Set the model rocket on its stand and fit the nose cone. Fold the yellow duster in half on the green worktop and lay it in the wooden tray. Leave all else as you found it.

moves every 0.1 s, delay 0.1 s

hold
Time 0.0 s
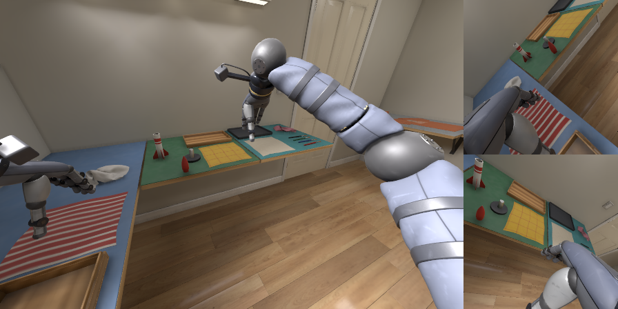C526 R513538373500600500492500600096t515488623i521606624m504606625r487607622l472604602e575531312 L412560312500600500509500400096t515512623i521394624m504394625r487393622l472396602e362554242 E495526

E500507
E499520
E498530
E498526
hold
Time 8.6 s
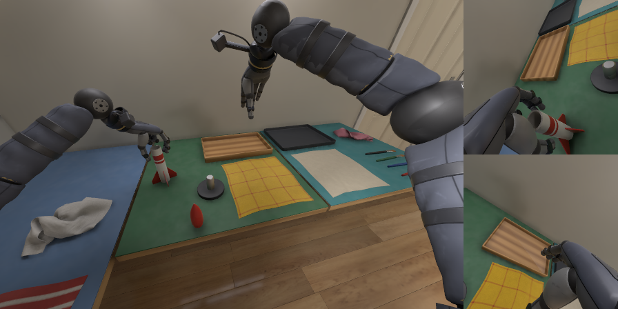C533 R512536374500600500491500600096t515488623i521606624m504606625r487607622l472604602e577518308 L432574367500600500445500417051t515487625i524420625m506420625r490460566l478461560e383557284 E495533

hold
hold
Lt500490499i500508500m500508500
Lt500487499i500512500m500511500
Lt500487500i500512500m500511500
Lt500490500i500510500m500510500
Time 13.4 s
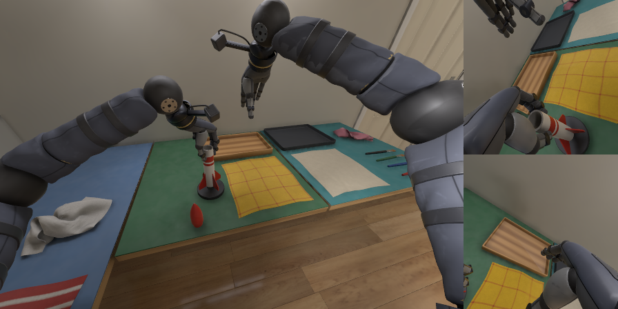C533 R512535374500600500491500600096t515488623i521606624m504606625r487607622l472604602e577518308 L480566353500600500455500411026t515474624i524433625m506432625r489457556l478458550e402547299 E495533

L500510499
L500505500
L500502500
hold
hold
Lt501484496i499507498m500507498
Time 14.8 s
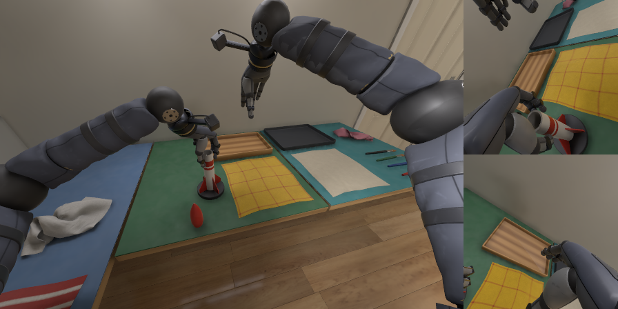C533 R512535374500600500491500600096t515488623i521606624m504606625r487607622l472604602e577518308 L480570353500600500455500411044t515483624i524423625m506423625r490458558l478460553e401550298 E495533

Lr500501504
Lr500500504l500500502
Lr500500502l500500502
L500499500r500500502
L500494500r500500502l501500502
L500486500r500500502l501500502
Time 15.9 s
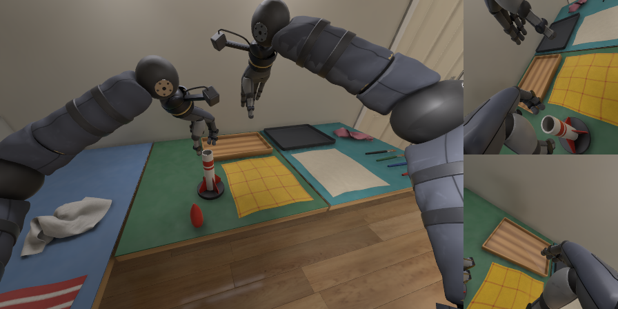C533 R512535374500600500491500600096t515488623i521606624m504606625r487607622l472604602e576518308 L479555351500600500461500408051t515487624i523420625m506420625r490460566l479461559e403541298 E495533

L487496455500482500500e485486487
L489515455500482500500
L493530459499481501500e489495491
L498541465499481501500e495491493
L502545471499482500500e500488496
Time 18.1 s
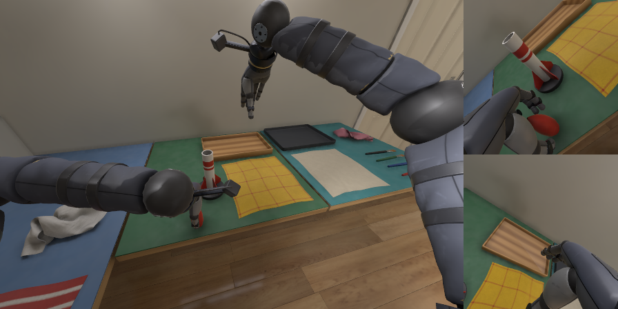C533 R512536374500600500491500600096t515488623i521606624m504606625r487607622l472604602e577518308 L475594319500600500517500401051t515487624i523420625m506420625r490460566l479461559e398543295 E495533

hold
hold
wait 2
Lt500491500i500508500m500508500
Lt500488500i500512500m500512500
Lt500488500i500512500m500512500
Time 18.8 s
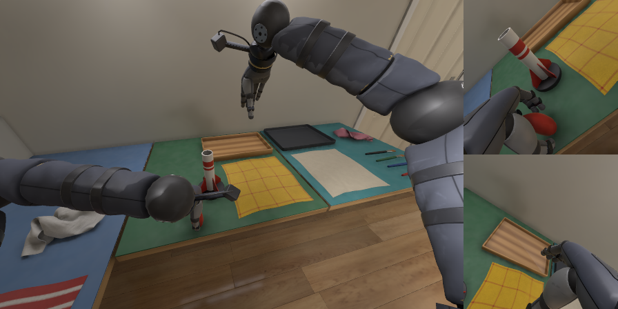C533 R512536374500600500491500600096t515488623i521606624m504606625r487607622l472604602e577518308 L475596319500600500517500401047t515485624i523422625m506422625r490460566l479461559e398543296 E495533

Lt500490500i500510500m500510500
Lt500502500i500505500m501500500
Lt501494498i500502499m500503498r500500499
Lt502484496i499505498m500507497r500500497l500500497
Lt502476493i499508497m499510496
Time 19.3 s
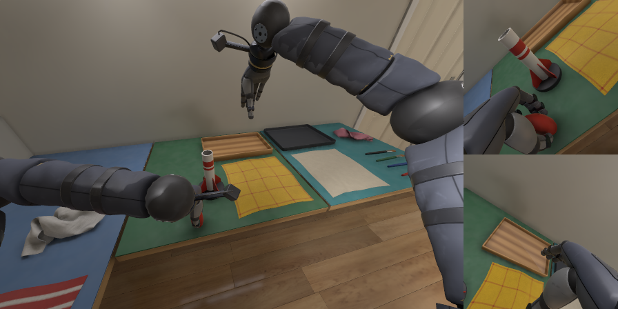C533 R512536374500600500491500600096t515488623i521606624m504606625r487607622l472604602e577518308 L475596319500600500517500401029t515477624i524434626m506432625r490460566l479461559e398543295 E495533

L500497500t502478494r500500497l501500497
L500491500t502478494i499511497m500512496r500500497l501499498
L499480501l501499498
L499467502500501500500i498511497r500500497l500500498
L496458505500504500500l500500498
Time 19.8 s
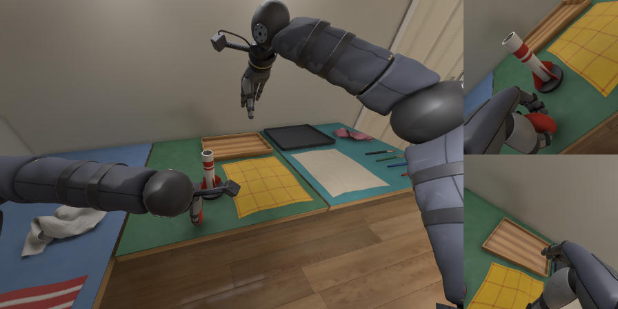C533 R512536374500600500491500600096t515488623i521606624m504606625r487607622l472604602e577518308 L475591319500600500517500401026t515475624i524434625m507432625r490460561l479460555e398541295 E495533

L492452511500508500500r500499497l500500498
L489450517500510500500e486483483
L488451521500510500500r500499498l500499498e487485484
L488453525500510500500
L490454528500511500500
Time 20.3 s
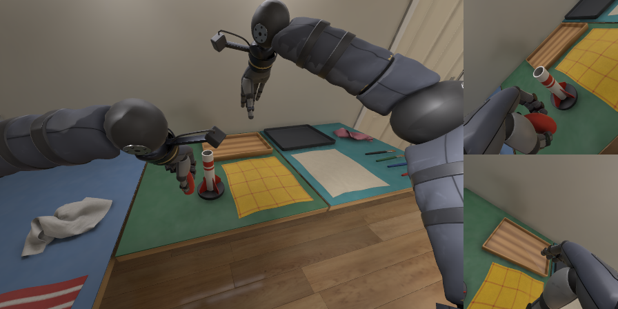C533 R512536374500600500491500600096t515488623i521606624m504606625r487607622l472604602e577518308 L470566327500600500503500400026t515475624i524434625m507432625r490459558l478460552e392531287 E495533

L495458531500511500500r500499499l500499499
L503463535500511500500
L514476536501511500500
L526494534501510500500r500499499
L529507527501509500500e524501517
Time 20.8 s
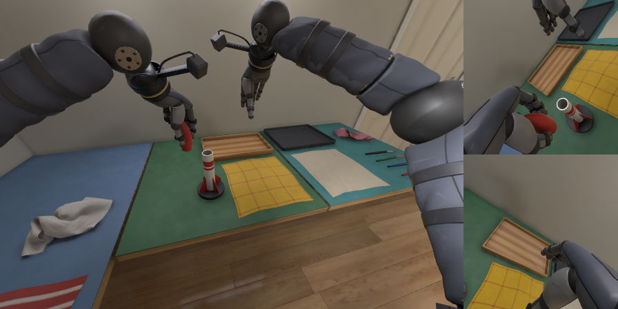C533 R512536374500600500491500600096t515488623i521606624m504606625r487607622l472604602e577518308 L470545344500600500482500402026t515475624i524434625m507432625r490458556l478458551e397527290 E495533

L525512516501507500500
L516511507501504500500
hold
L501501500
hold
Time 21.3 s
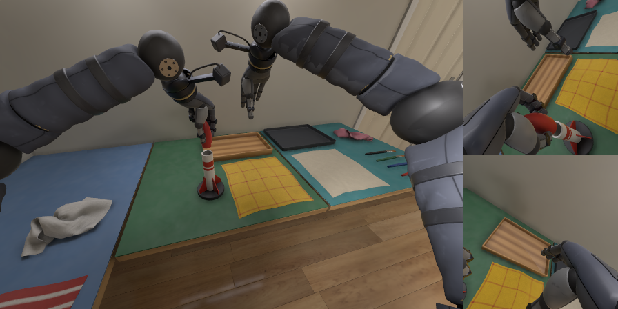C533 R512536374500600500491500600096t515488623i521606624m504606625r487607622l472604602e577518308 L481549353500600500472500404026t515475624i524434625m507432625r490457556l478458550e406529296 E495533

hold
L499503500
L499506501
L499509501
L500512500
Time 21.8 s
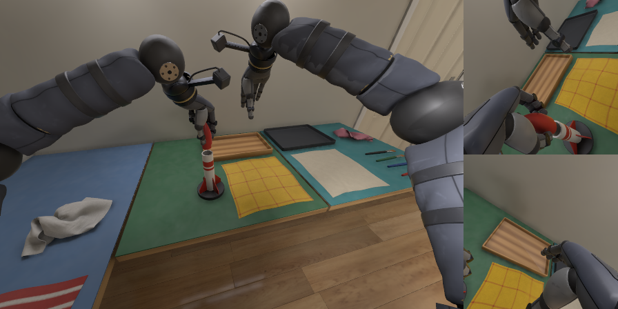C533 R512536374500600500491500600096t515488623i521606624m504606625r487607622l472604602e577518308 L481551353500600500472500404026t515475624i524434625m507432625r490457556l478458550e405530296 E495533

L500512500
L500511500
L500511500
L500510500
L500508500
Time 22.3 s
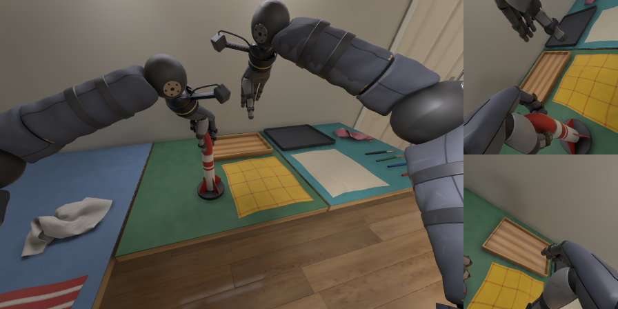C533 R512536374500600500491500600096t515488623i521606624m504606625r487607622l472604602e577518308 L481557353500600500472500404026t515475624i524434625m507432625r490457556l478458550e404533296 E495533

L500505499
L500502499
hold
hold
Lt502481495i499508499m499511497
Lt501491499i499498501m499504499r499500503l501501501
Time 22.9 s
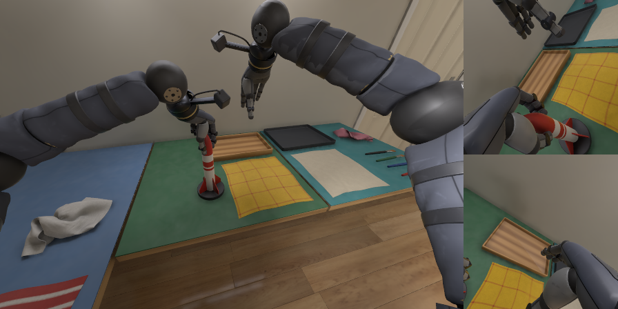C533 R512536374500600500491500600096t515488623i521606624m504606625r487607622l472604602e577518308 L481559353500600500472500404026t515475624i524434625m507432625r490457556l478458550e403534296 E495533

Lt500510503i500482503m499492502r500505527l503507511
Lt500528501i499470501m499477502r497482558l503501538
Lt499532499i498471499m499470501r495446560l497471554
Lt500523497i497483497m499477499r497439535l488438540
Lt500513497i498490497m499486498r501460507l490440512
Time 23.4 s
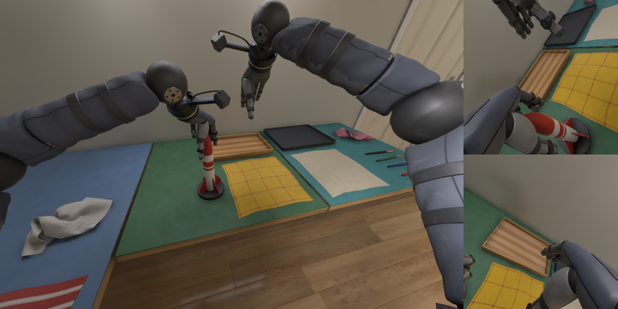C533 R512536374500600500491500600096t515488623i521606624m504606625r487607622l472604602e577518308 L481559353500600500472500404076t515499626i523404627m505410628r487440615l479459592e403534296 E495533

Lm499491498r502483498l499465493
Lt500504499r501489498l501488494
Lr500493499l501492496
Rt500504501i500496501m500496500r500496500l500497502 L500499500t500492501i500504501m500504500r500504500l500505503
Rt500512501i500488501m500488500r500488500l500491505 L500495500t500488501i500512501m500512500r500512500l500510505
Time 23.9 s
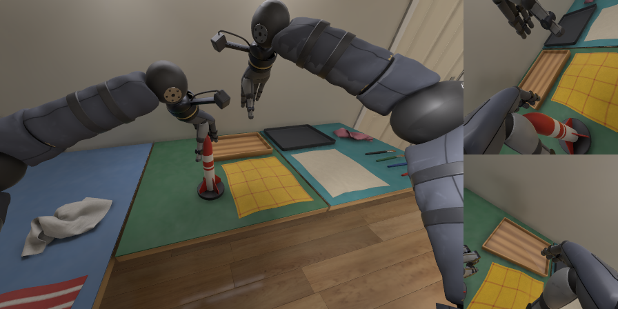C533 R512536374500600500491500600096t515488623i521606624m504606625r487607622l472604602e577518308 L481559353500600500472500404096t515512623i521394624m504394625r488394622l472398604e403534296 E495533

Rt500511501i500487501m500488500r500488500 L500490500t500487501i500514501m500512500r500512500l500508504
Rt500512500i500489500m500488500r500489500l501491504 L500481500t500489500i500511500m500512500r500511500
R501500500t500505500i500499500m500499500 L501471499t500495500i500504500m500505500r500505500l500503501e507483497
R504503499500499500500t501519500i500492500m500495500r500495500l500495502 L502464498t500496500i500503500m500505500r500504500
R509508499500498500500t500504500i500499500m500499500 L504462495500499500500t500494500m500501500
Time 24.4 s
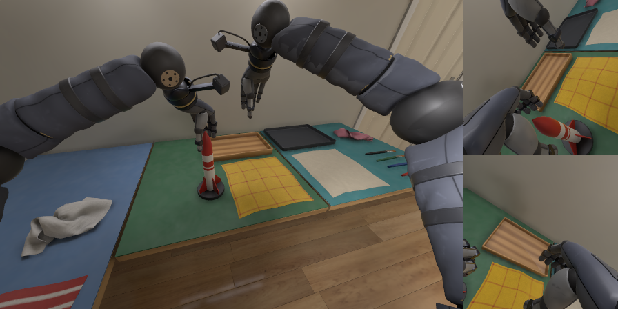C533 R512536374500600500491500600073t515503624i521590626m504592625r488591622l473592608e577518308 L481551353500600500472500404069t515495624i521411626m504410625r488410622l472408608e405530296 E495533

R520519500500496500500t501517499i500491500m500493500 L511466487500498500500t500499500m500502500
R530529501501494500500t499494500i500501500m500497500 L519473479500497500500t500493500i500503500m500502500
R536535500501492500500 L529483473500497500500t500502500i500501500m500501500
R538538500500491500500 L535494470500496500500
R537540500500491501500e539525486 L535510476500496500500e521489503
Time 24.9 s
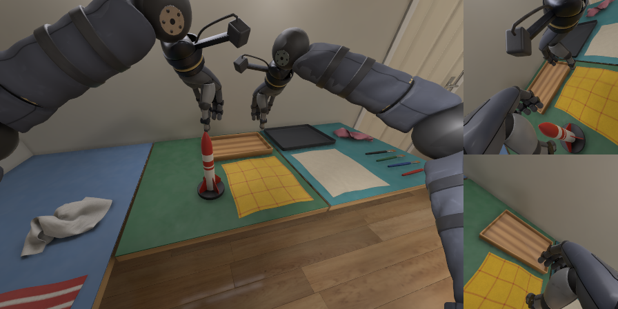C533 R524548374500600501482499598061t515510625i521586626m504587625r488588622l472590609e591527306 L489534344500600500476500403061t515490624i521414626m504413625r488412622l472410609e413519295 E495533

R535540500500491501500 L532524486500496500500
R531538501500492500500 L525536499500496500500
R527535502500493500500 L519545511500496500500
R523530501500494500500 L511548520500496500500
R519526500500495500500 L506548524501496500500
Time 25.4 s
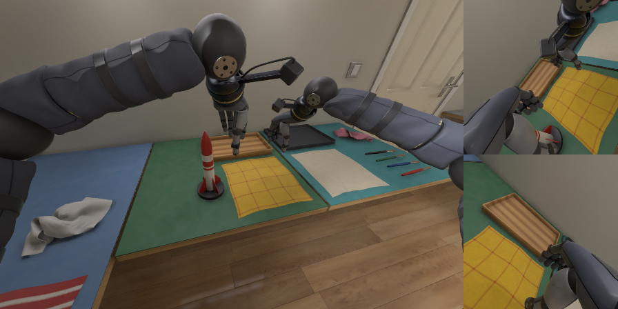C533 R542569375499600501466498594065t514507625i521587626m504587625r488588622l472590609e609541299 L505549340500600501483501401065t515493624i521413626m504413625r488412622l472410609e423521299 E495533

R516522500500496500500 L502547527501496500500e504521510
R514520501500496500500 L499546529500496500500
R513518501500496500500 L498544529501496500500
R511516501500497500500 L497541528501496500500
R508512500500498500500 L497531523501497500500
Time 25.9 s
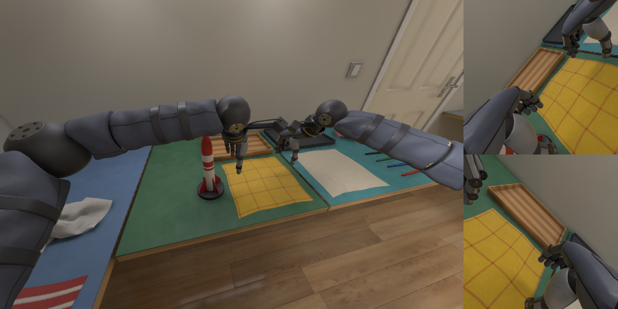C533 R551582375499600501458498591065t514507625i521587626m504587625r488588622l472590609e616548294 L506575355499600501491501400065t515493624i521413626m504413625r488412622l472410609e426534305 E495533

R505507500 L498521515501498500500
L498510507
R501501500
R500500500
hold
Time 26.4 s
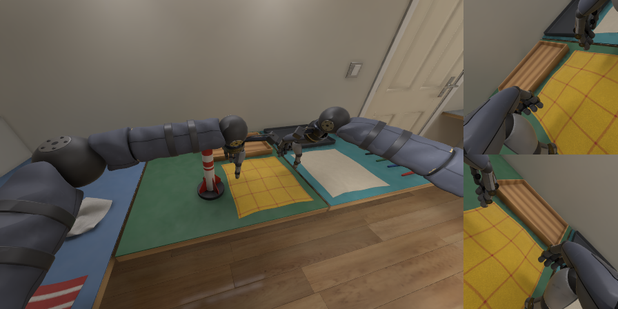C533 R554585375499600501456498590065t514507625i521587626m504587625r488588622l472590609e617550293 L505586362499600502494502400065t515493624i521413626m504413625r488412622l472410609e428540307 E495533

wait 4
R500499500
hold
hold
hold
R500507499 L500506499
R500515499 L500515499499500499500e500504501
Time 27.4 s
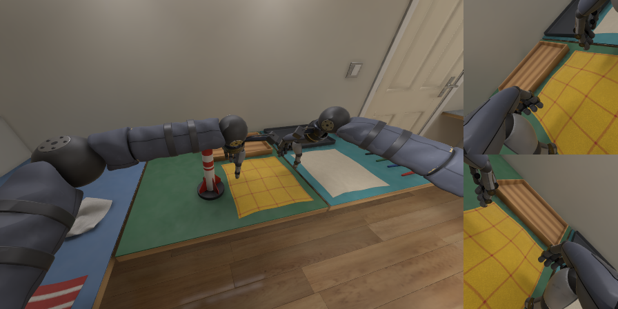C533 R554585375499600502456498590065t514507625i521587626m504587625r488588622l472590609e617550293 L505585362499600502494502400065t515493624i521413626m504413625r488412622l472410609e428540307 E495533

R500524499500499499500 L500525499
R500530499 L500530500
R500529499 L500528500
R500522499 L500522499
R500513499 L500513499
